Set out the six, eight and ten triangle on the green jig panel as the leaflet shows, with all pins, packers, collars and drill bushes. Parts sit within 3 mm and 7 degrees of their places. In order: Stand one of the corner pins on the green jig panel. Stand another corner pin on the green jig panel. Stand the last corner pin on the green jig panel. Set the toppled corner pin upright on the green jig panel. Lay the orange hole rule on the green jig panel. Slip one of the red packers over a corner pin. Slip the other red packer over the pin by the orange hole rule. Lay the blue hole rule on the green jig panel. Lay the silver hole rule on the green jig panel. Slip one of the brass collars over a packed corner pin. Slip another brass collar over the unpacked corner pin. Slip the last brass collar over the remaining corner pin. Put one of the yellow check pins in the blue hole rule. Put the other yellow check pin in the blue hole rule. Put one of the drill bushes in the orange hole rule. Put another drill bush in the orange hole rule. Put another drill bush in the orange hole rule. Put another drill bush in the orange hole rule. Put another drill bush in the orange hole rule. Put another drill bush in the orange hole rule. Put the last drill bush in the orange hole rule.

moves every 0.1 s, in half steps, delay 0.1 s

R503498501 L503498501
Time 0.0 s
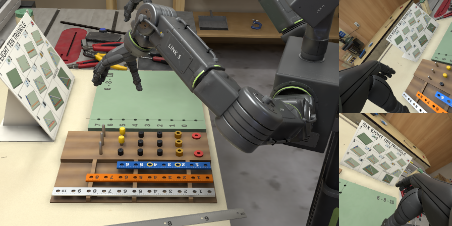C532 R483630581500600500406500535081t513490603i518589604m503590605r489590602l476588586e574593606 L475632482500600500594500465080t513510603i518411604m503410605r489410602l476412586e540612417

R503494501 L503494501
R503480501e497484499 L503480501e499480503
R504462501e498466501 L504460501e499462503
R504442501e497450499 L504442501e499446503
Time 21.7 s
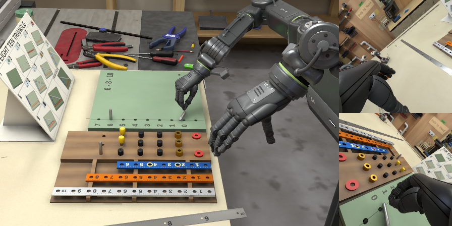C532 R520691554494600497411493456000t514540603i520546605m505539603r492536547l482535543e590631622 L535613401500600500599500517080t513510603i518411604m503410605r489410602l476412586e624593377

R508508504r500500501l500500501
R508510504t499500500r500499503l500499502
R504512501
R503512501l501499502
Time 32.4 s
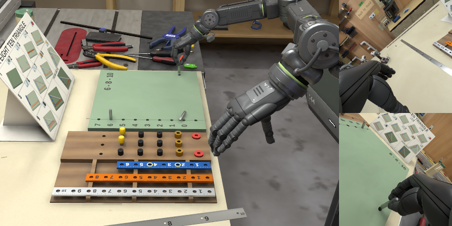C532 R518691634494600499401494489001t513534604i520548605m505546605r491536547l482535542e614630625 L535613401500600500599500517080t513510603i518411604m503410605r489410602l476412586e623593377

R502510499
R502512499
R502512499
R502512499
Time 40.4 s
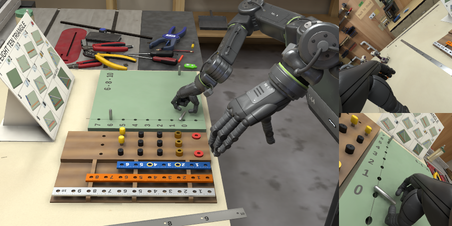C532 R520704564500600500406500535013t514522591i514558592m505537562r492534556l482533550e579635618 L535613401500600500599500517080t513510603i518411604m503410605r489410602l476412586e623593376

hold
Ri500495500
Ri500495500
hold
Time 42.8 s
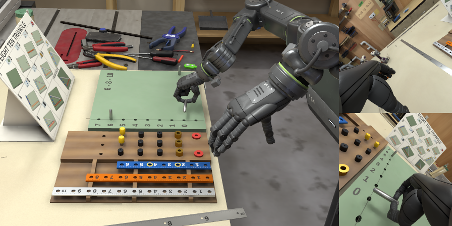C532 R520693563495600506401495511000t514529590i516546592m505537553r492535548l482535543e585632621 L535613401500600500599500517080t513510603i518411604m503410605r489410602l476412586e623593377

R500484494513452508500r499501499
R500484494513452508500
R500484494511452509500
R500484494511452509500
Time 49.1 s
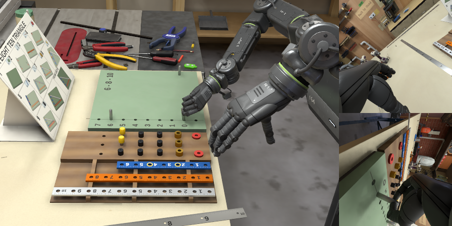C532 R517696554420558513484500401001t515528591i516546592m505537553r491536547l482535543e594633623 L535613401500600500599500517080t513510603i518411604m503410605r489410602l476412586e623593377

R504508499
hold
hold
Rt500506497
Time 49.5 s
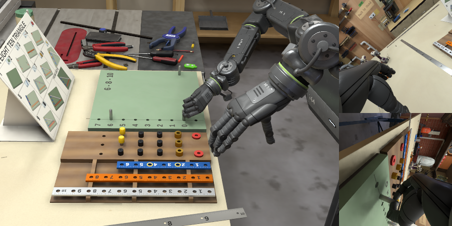C532 R518698554419558513485500401001t515528591i516546592m505537553r491536547l482535543e593633623 L535613401500600500599500517080t513510603i518411604m503410605r489410602l476412586e623593377

R503500501
hold
hold
Rt500505498i501496498
Rt500502499i500498499
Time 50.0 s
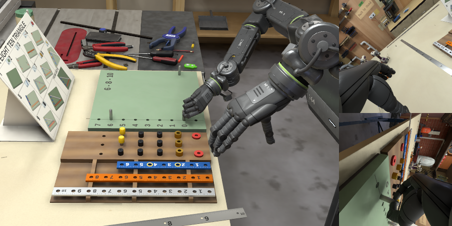C532 R518698554420558513485500401001t515528591i516546592m505537553r491536547l482535543e593633623 L535613401500600500599500517080t513510603i518411604m503410605r489410602l476412586e623593377

Rt500499500i500501500
Rt500498500
Rt500497500i500502500
R500496500t500497500i500503500
R502484499t500495500i499507500m500500501r500500501l500500501
R502468499t500494501i499509500m500499505r501498503
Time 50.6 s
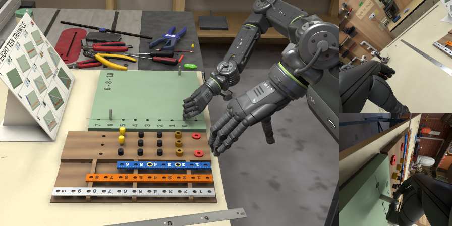C532 R518698554420558513485500401005t515525591i515549592m505537553r491536547l482535543e594633623 L535613401500600500599500517080t513510603i518411604m503410605r489410602l476412586e623593377

R502458499t500497500i499507500m500500505r500499505l500498504
R502456499t499499499m500500505r500499503l500499503
R503468501m500500505r500500502l501499505
Rr500500502
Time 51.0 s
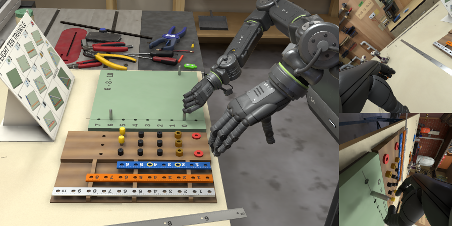C532 R518691554420558513485500401013t514521591i514557592m505537559r491534551l481534546e596632624 L535613401500600500599500517080t513510603i518411604m503410605r489410602l476412586e623593377

Rm500500503l501499502
Rr500500502l500500501
Rr500500502l500500501
R502498499l500500501
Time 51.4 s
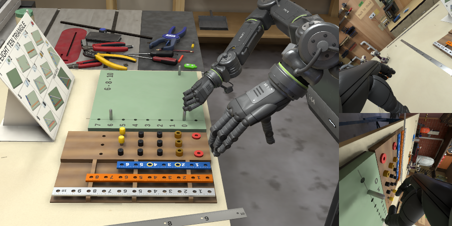C532 R518690554420558513485500401013t514522590i514557592m505537562r492534554l482533549e597631624 L535613401500600500599500517080t513510603i518411604m503410605r489410602l476412586e623593377

hold
Rr500500501
hold
Rt500499501i500501502m500500501
Rt501495507i500508508m499500510
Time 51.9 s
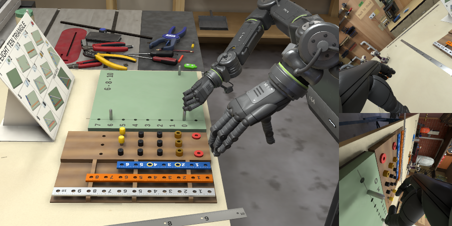C532 R518690554420558513485500401013t514522590i514557592m505537562r492534555l482533550e597631624 L535613401500600500599500517080t513510603i518411604m503410605r489410602l476412586e623593377

Rt500483513i501520513m499512529
Rt501476512i503527510m499531539
Rt500474506i505522504m501549531
Rt498483500i502512499m501537514
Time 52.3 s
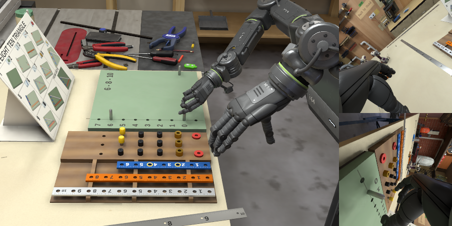C532 R518690554420558513485500401043t514507603i515577605m504547591r492534555l482533550e597631624 L535613401500600500599500517080t513510603i518411604m503410605r489410602l476412586e623593377

Ri503504499m501523502
Rm500511499
hold
Rm500503500
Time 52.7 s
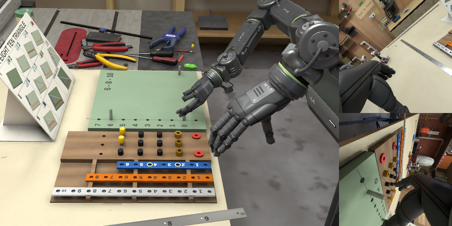C532 R518690554420558513485500401081t513490603i519588605m505587605r492534555l482533550e597631624 L535613401500600500599500517080t513510603i518411604m503410605r489410602l476412586e623593377

hold
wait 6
R494492483499498496500t500509502i500496501m500496500
R487486460498498488500t500515502i500490501m500490500
R474486428497496478500t500516501i500489500m500488500
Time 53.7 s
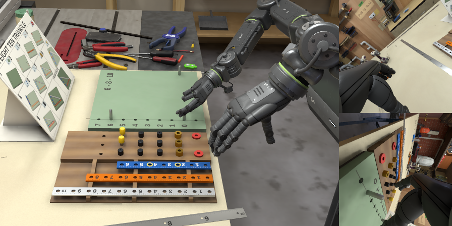C532 R517690553420559512485500401080t512494604i520585606m505587605r492534555l482533550e597631624 L535613401500600500599500517080t513510603i518411604m503410605r489410602l476412586e623593377

R466490404498494467500t500511500m500488500
R461494387497492459500t500510500i500493499m500488500
R461494380496490455500t500507500i500489500m500488500e362512433
R460492378495490453500t500506500i500499500m501500500
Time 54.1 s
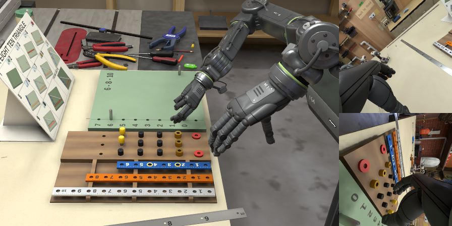C532 R511689537432573509488501401050t512509605i520573605m505572605r492534555l482533550e582635619 L534613401500600500599500517080t513510603i518411604m503410605r489410602l476412586e623593377

R460492378495490451500t501509499i500499500m500500499r500500499l500500499
R460492378495490451500t500502500i500497500m500496500r500499500l501500500
R460494378495490451500i500495500m500495500r500500501
R458494377495492453500i500495500m500495500r500500501l500500501
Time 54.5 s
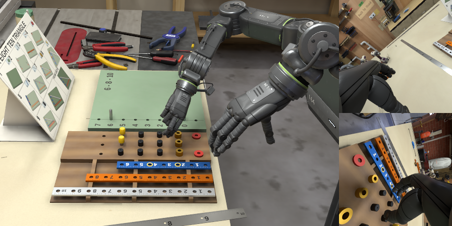C532 R505689517454589504494501400039t513516604i520568605m505568605r492533555l482533550e560635606 L535613401500600500599500517080t513510603i518411604m503410605r489410602l476412586e624593377

R458496377495492453500t500502500i500499500m500499500
R456500380495492453500t500507499i500498500m500498500r500500498l500500499
R459506381493492454500t500499500r500500499l500499500
R463524394495492458500m500499500
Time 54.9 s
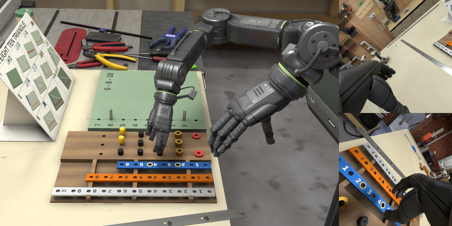C532 R499689500476597501498500400035t513517604i520566605m505565605r492534556l482533550e544634586 L535613401500600500599500517080t513510603i518411604m503410605r489410602l476412586e624593377

R471540413495494464500t500496500r500500501
R483552442496496476500
R492554469496498487500l500501500
R499542490
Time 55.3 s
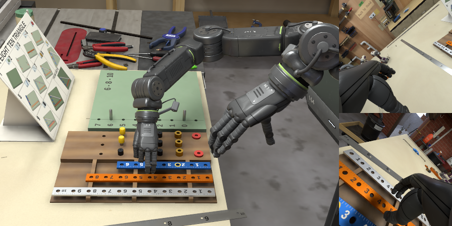C532 R494695483499600498502498400037t513515604i520564605m505564605r492534555l482532550e537641566 L534613400500600500599500517080t513510603i518411604m503410605r489410602l476412586e624594376

hold
hold
hold
hold
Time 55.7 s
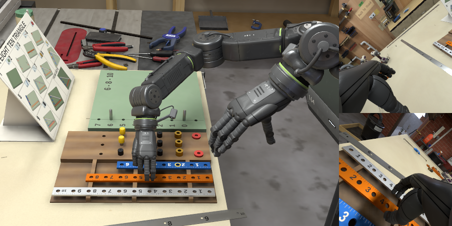C532 R494699482500600497502497400037t513515604i520564605m505564605r492534556l482533550e537645563 L535613401500600500599500517080t513510603i518411604m503410605r489410602l476412586e624594376

hold
hold
R501498504
hold
R501498504
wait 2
R503512503e498500494
R503524503502500499500
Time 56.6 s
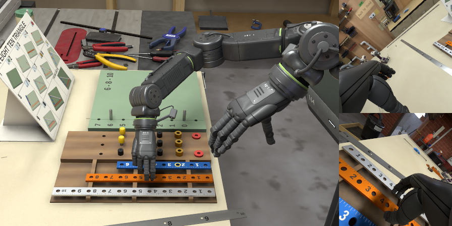C532 R493699482500600497502497400037t513515604i520564605m505564605r492534556l482533550e537645563 L535613401500600500599500517080t513510603i518411604m503410605r489410602l476412586e624594376

R503530503
R503528503t500502500i500497500m500498500
R503518501t500505500i500495500m500495500
Ri500495500
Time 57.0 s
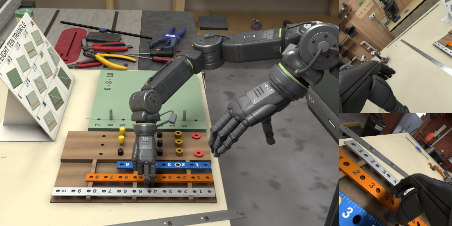C532 R494704482501600498502498400035t513515604i520563605m505563605r492534556l482533550e537646562 L535613400500600500599500517080t513510603i518411604m503410605r489410602l476412586e624594376

Rt500504500i500495500m500495500
Rt500504500i500495500m500495500
Ri500494500m500495500
Rt500502500i500498500m500499500
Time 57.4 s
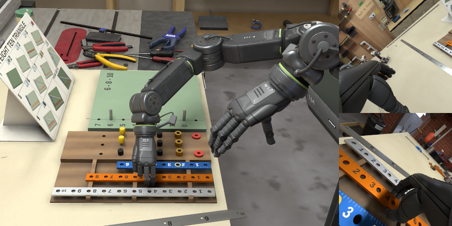C532 R493705482500600498502498400026t513519605i520558606m505558605r492534556l482533550e537646562 L535613400500600500599500517080t513510603i518411604m503410605r489410602l476412586e624594376

Rt501510498i500496499m500497499r500500498l501500499
R503496503t502517495i499494497m500494497l501500498
R503482503t502519495i499492497m500493497r500500497
R503464503500502500500t501519495i499490497m499491497l501500498
R504440513501510502500t501518495r500500498l500500498
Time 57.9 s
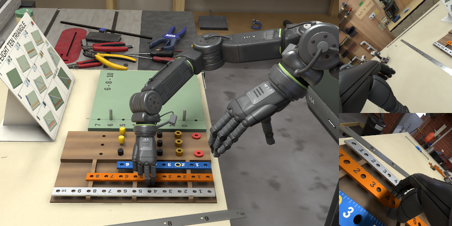C532 R494704482501600498502498400023t513521604i520557605m506557605r492534553l482533548e537646562 L534613401500600500599500517080t513510603i518411604m503410605r489410602l476412586e624594376

R507422527501518502500r500500498
R512420551501530502500r500500498l500500498
R517428570501538502500e520440586
R524446591501544502500r500500498l500501498
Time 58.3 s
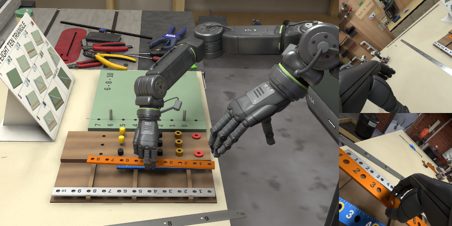C532 R494692487499600498491498400023t513521604i520557605m505557605r492533551l482533546e537640569 L535613400500600500599500517080t513510603i518411604m503410605r489410602l476412586e624594376

R526460605501548502500
R529476615501548502500
R528486619503548501500r500501498l500501498
R529494621502548499500
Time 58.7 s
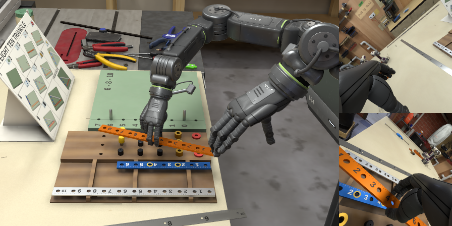C532 R498686504497600499465498406023t513521604i520557605m505557605r492534549l482534544e544632587 L535613401500600500599500517080t513510603i518411604m503410605r489410602l476412586e624594376

R528496619503548501500
R529500621503548501500
R529500621503548501500r500501499
R529500621503548501500e582496570
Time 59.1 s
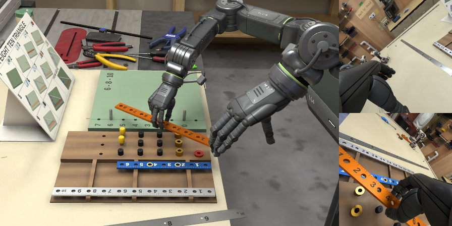C532 R502686523496600501441498419023t513521604i520557605m505557605r492534548l482535543e556630602 L535613401500600500599500517080t513510603i518411604m503410605r489410602l476412586e624594376

R528500619503548501500
R528498619503548501500
R528498619503548501500
R528498619504548501500
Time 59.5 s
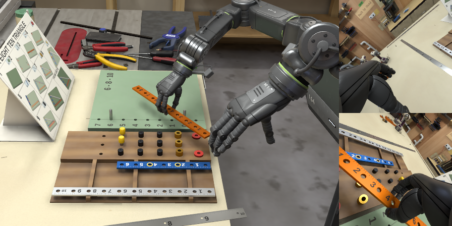C532 R506686541496600503423498436023t513521604i520557605m505557605r492535547l482535543e571630614 L535613401500600500599500517080t513510603i518411604m503410605r489410602l476412586e624593376

R528498619504548501500
R528500619504548501500
R528498619503548501500
R527498620503548503500
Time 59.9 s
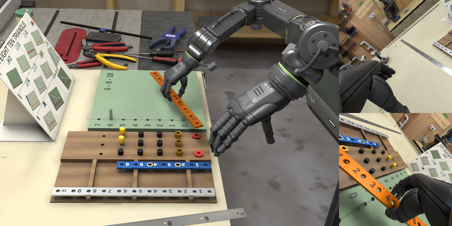C532 R511686563496600506408499462023t513521604i520557605m505557605r492535547l482535543e586630621 L535613401500600500599500517080t513510603i518411604m503410605r489410602l476412586e624593376

R526498618503548503500
R528498617503544501500e577502511
R527500615503538501500e576504509
R524502598503528501500e561506505
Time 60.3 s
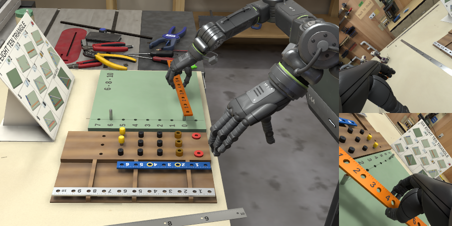C532 R515686582497600507401498487023t513521604i520557605m505557605r492535547l482535543e600630624 L535613401500600500599500517080t513510603i518411604m503410605r489410602l476412586e623593376

R519504572503518501500e545504502
R512504542
R506500519
hold
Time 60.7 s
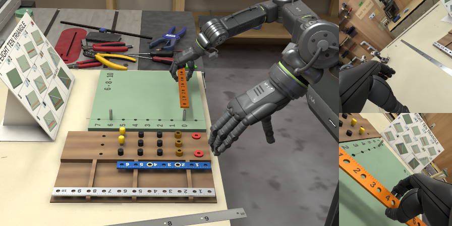C532 R518686594497600508400497497023t513521604i520557605m505557605r492535547l482535543e609631625 L535613401500600500599500517080t513510603i518411604m503410605r489410602l476412586e623593377

hold
hold
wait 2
R503498497
hold
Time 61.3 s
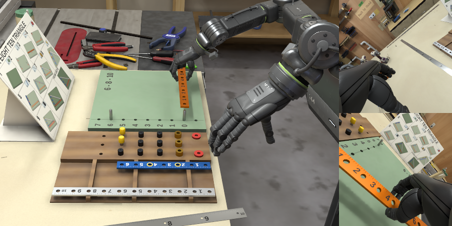C532 R518687594497600509400497498023t513521604i520557605m505557605r492535547l482535543e609631625 L535613401500600500599500517080t513510603i518411604m503410605r489410602l476412586e623593376

hold
R501498497
hold
hold
hold
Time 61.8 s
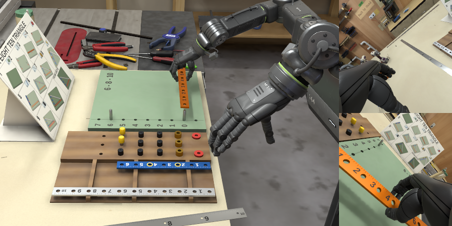C532 R518687594497600509400497498023t513521604i520557605m505557605r492535547l482535543e609631625 L535613401500600500599500517080t513510603i518411604m503410605r489410602l476412586e623593377

R503498497502500499500
R503500497504500499500
R503506497t502518495i498490498m501490496r499501500
R503512497504500499500
R504518499
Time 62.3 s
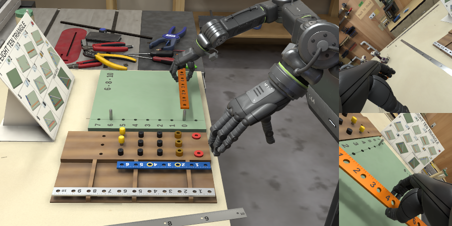C532 R518687594498599510400498498023t513521604i520557605m505557605r492535547l482535543e608631625 L535613401500600500599500517080t513510603i518411604m503410605r489410602l476412586e623593377

R502518499
R502520499
R502518499
hold
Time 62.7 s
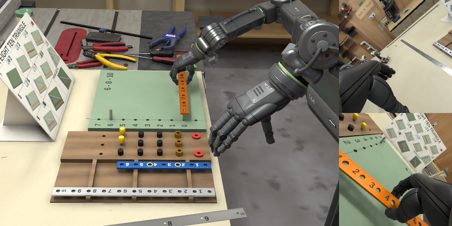C532 R518690594498599511400498498023t513521604i519556606m506556605r491536547l482535543e607631625 L535613401500600500599500517080t513510603i518411604m503410605r489410602l476412586e623593377

hold
R502500499
hold
hold
R502500499
